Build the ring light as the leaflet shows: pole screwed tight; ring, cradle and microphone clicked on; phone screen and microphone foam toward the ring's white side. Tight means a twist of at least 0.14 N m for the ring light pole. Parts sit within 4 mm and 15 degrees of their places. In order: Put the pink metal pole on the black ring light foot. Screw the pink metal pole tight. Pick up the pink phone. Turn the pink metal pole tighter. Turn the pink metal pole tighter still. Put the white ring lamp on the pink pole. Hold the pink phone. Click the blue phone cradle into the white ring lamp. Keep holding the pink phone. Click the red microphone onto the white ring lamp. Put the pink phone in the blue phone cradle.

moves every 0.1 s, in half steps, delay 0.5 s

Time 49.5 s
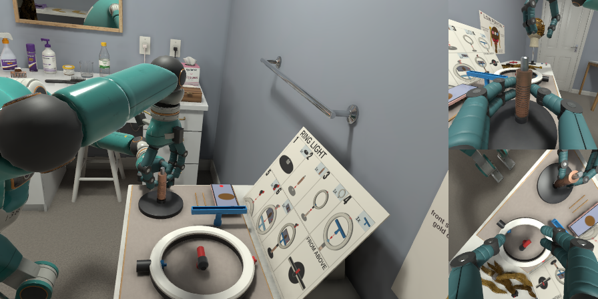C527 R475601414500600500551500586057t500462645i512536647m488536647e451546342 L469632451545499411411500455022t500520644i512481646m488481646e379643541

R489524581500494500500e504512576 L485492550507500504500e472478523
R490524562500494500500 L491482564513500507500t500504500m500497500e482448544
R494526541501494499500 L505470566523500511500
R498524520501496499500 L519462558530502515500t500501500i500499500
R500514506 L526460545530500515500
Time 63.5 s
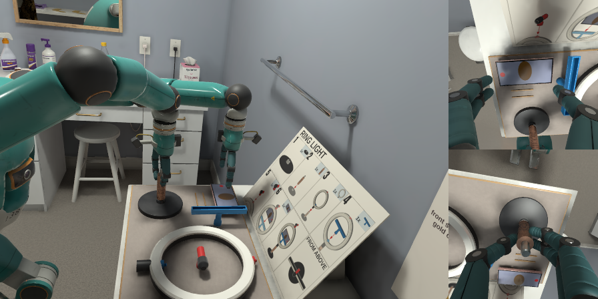C527 R470627448500600500454500589019t500482645i512518645m488518646e449540382 L517625464500600500514500401100t500559646i512442647m488442647e448579490

R500500500501390499500m500501501 L500508500501464501500
R500502500500390497500i500501500e511520494 L500508500500462500500
R500500500500390497500 L500508500500462500500
R500500500499390499500i500501500 L500508500500462500500
R500500500499390499500 L500508500500462500500
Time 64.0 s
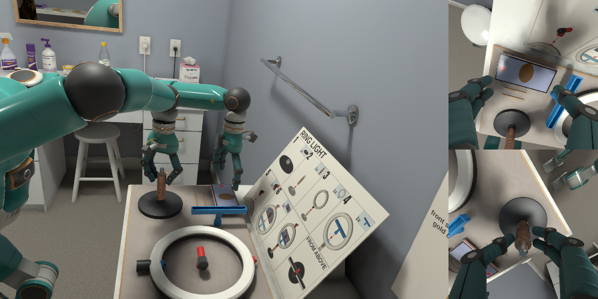C527 R470627449500600500402500518031t500475645i512523646m488523646e453547379 L517627464500600500549500413100t500559646i512442647m488442647e448580491

R500502500500390497500 L500508500500462500500
R500500500501390499500e507514493 L500508500500464500500
R499500501501392499500 L500508500500464500500
R499500501500390497500 L500508500500462500500
R499502499500390497500 L500508500499462501500
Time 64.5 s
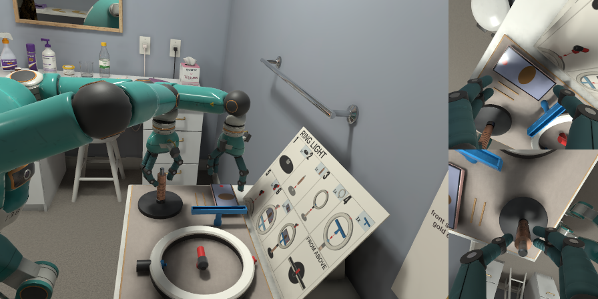C527 R470627449500600499434500425032t500475646i512524646m488524647e457554377 L517630464500600500576500435100t500559646i512442647m488442647e448581491

R499500499499390499500 L500508500499464501500
R499500499499392499500 L500508500500464500500
R500500500501390499500e506516494 L500508500500462500500
R501500499501390499500 L500508500500462500500
R501500499500390497500 L499508499500464500500
